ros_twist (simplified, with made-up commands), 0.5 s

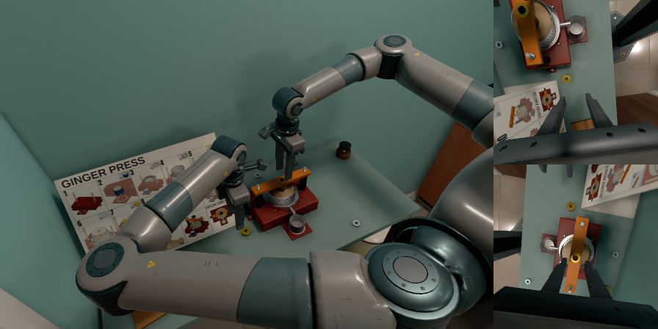R 557 33 175, 0 0 -100, 99 -13 0, 44. L 511 256 146, 0 0 -100, -99 16 0, 50. Base. Camera 52 491 841, 62 -39 -68, -56 -83 -4

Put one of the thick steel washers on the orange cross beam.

right_twist: {linear: {x: 0.033, y: -0.217, z: 0.007}, angular: {x: 0.00, y: -0.01, z: 0.34}}
right_gripper: {position: 0.050}
left_twist: {linear: {x: -0.100, y: -0.220, z: -0.048}, angular: {x: 0.00, y: 0.00, z: 0.00}}
left_gripper: {position: 0.039}
cmd_vel: {linear: {x: 0.000, y: 0.000}, angular: {z: 0.000}}
